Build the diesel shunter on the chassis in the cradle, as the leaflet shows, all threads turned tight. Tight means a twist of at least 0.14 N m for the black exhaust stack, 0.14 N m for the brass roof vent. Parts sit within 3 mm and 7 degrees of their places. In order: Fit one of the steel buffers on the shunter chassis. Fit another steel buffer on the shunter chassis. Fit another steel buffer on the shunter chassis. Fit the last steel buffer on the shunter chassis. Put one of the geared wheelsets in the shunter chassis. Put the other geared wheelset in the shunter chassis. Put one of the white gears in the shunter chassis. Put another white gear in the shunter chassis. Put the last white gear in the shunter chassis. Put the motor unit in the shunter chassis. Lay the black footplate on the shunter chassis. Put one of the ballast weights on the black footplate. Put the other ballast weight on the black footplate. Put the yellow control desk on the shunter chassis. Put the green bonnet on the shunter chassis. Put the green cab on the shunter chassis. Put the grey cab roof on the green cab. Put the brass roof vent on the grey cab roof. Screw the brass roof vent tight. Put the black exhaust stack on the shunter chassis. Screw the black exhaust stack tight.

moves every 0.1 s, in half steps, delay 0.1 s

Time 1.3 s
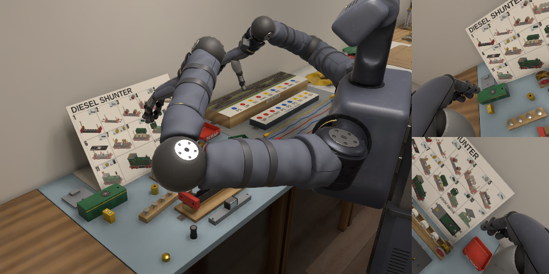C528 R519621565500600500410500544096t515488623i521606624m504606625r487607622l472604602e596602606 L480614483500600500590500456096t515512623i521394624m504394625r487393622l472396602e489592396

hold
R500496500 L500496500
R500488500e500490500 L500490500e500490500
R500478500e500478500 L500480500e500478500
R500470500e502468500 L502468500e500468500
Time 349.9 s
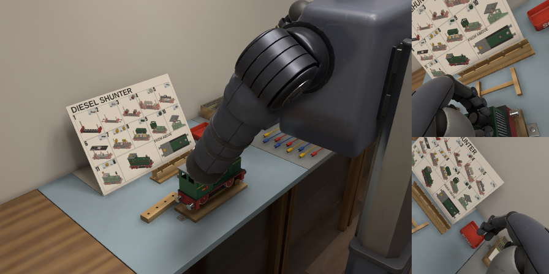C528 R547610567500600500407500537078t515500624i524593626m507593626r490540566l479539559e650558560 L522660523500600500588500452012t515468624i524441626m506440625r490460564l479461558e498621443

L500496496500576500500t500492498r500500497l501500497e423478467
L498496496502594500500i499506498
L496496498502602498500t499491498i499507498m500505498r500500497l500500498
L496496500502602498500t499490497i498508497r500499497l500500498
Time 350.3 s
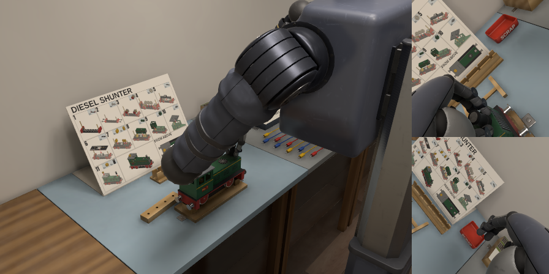C528 R547610567500600500407500537078t515500624i524593626m507593626r490540566l479539559e650558560 L522660522499600500545501411011t516467624i524441626m506440625r490460561l479461555e481615435

L494494501502596498500t499489497m500506498l500499498
L494496503502588498500r500499498l500499498
L495496506502580500500i498509497r500499498
L495496506502576500500
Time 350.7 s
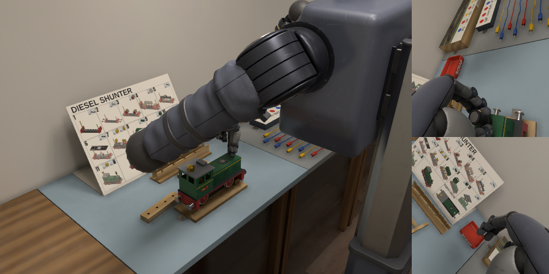C528 R547610567500600500407500537078t515500624i524593626m507593626r490540566l479539559e650558559 L522660523500600501476501403011t517467624i524441626m506441625r490459558l479460552e467601435

L497496506502572498500
L499496506502570498500t498489496r500499499l500499499
L500496504502568498500
L502494504502568498500
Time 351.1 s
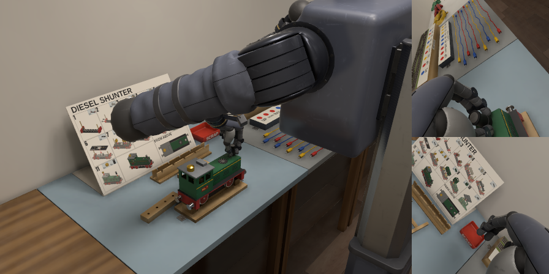C528 R547610567500600500407500537078t515500624i524593626m507593626r490540566l479539559e650558560 L522660523501600501429502430011t516467624i524441626m506441625r490459557l478459551e463589443

L504494502500572498500m500504498r499498499l500499500
L504494502500576498500
L502494502500584498500
L502494502500590500500
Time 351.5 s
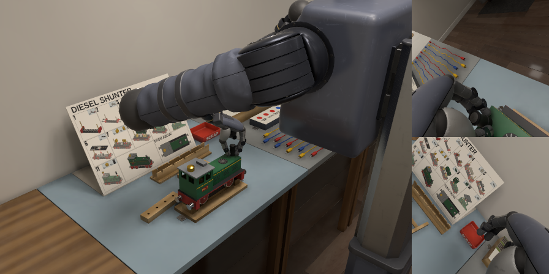C528 R546610567500600500407500537078t515500624i524593626m507593626r490540566l479539559e650558560 L522660523502600501403502478011t516467624i524442626m506441625r490457556l478458551e470591452

L502494504500596500500
L502494504500600500500
L502498502502590502500
L502500502502572504500
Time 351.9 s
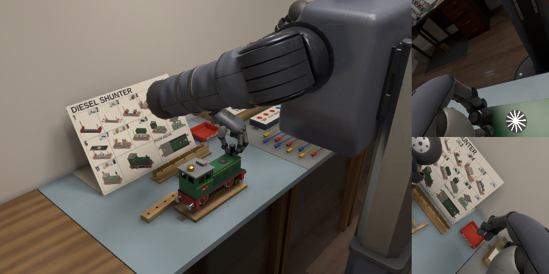C528 R546610567500600500407500537078t515500624i524593626m507593626r490540566l479539559e650558560 L522660523502600499412502547011t516467624i524441626m506441625r489457556l478458551e485589468

L500500502500544504500
L500500502500518502500
hold
Lt498490497
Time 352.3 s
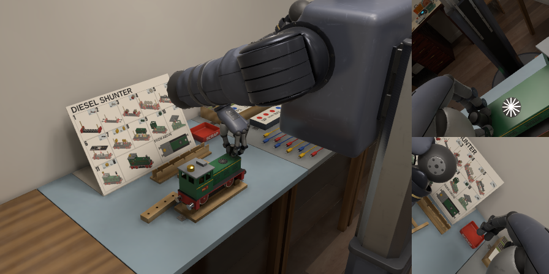C528 R547610567500600500407500537078t515500624i524593626m507593626r490540566l479539559e650558560 L522660523501600500428501569011t516467624i524441626m506441625r489457556l478458551e490588472

Lt498491498i499507498
L502500502500496502500t499496499i499503499m500502499
L502500502500490502500t501500500i500499500m500499500
L500498502500474500500t500502500i500498500m500498500
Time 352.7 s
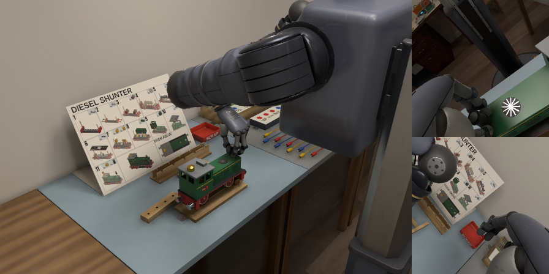C528 R547610567500600500407500537078t515500624i524593626m507593626r490540566l479539559e650558560 L522660523500600500427500568012t515467624i524441626m506440625r489457556l478458551e489588471

L500492502498454498500t500503500i500498500m500497500
L502490500498432498500t500504500i499497500m500497500
L500494498500416498500t500505500i500493499m500494500r500501502l500501501
L500498496500412498500t500503500i499494499r500502506l501502505e434518426
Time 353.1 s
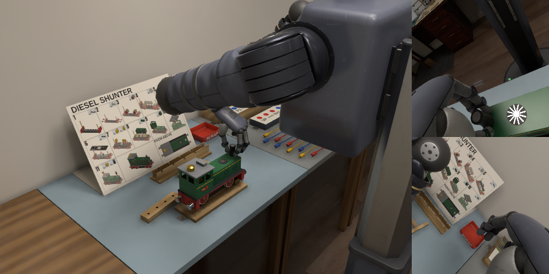C528 R547610567500600500407500537078t515500624i524593626m507593626r490540566l479539559e650558559 L522659523501600499406501533019t516471624i524437626m506436625r489457556l478458551e478591461

L502500496500414498500m500497500r500501504l500501503
L502500498500420498500t500501500i500499500r501503504l501502505
L502500500500424498500r501502504l500500503
L502500500500430498500e467494456
